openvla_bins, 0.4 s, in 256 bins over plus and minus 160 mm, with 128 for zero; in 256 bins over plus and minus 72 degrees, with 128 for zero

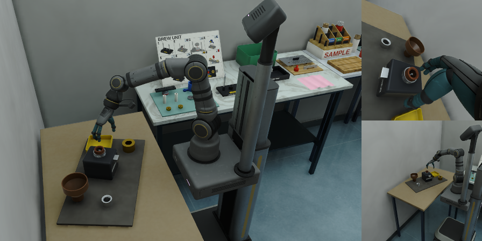R -308 56 1400, -3 81 59, -65 44 -62, 69, tips 13 -2 105, 21 80 105, 5 80 105. Base. Camera 1063, 3 -81 -59

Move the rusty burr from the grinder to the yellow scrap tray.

116 149 119 127 135 132 220 128 128 128 128 128 128 128 128 128 128 128 128
